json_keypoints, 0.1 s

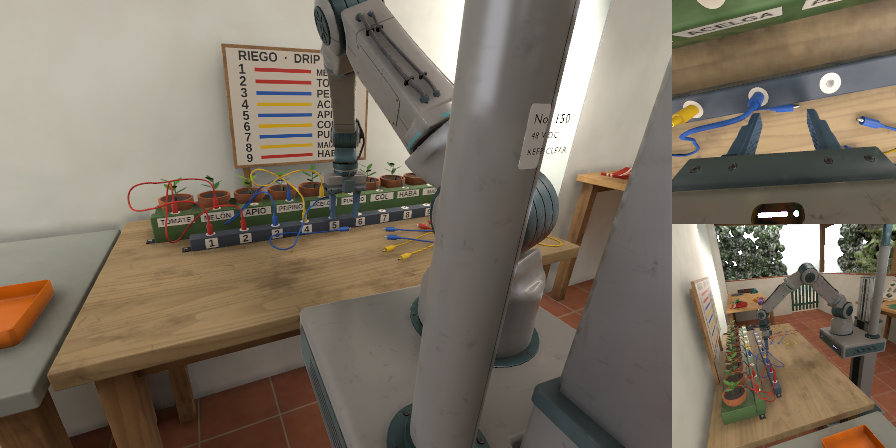R 597 -10 52, 0 0 -100, -4 -100 0, 56. Base. Camera -228 299 367, 88 -30 -36, -32 -95 1
{"arm": {"points": [597.2, -10.5, 172.3, 598.9, 27.7, 52.5, 595.6, -47.9, 52.2]}, "base": [0.0, 0.0, 0.000]}

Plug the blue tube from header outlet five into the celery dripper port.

{"arm": {"points": [593.8, -11.5, 151.2, 595.5, 26.8, 31.4, 592.2, -48.8, 31.1]}, "base": [-0.1, 0.0, 0.000]}
